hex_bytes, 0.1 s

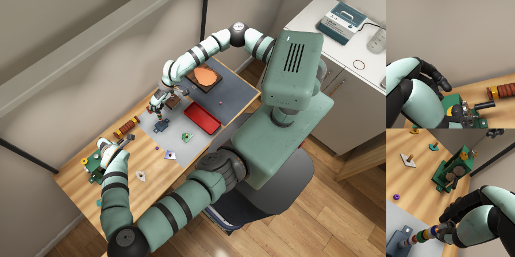R -114 974 524, 1 100 1, -81 1 -58, 9, tips 13 32 105, 20 52 106, 6 55 106. L -270 916 338, 15 93 34, 92 0 -39, 14, tips 14 -21 90, 14 -58 92, 6 -36 62. Base. Camera 1970, 3 91 41, 100 -3 0

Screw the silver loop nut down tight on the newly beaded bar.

80680180080A80EA44FFF80C8127F77FF7D97FE8007E17FB800800800800800800D3E800800800800800800800800800800800800
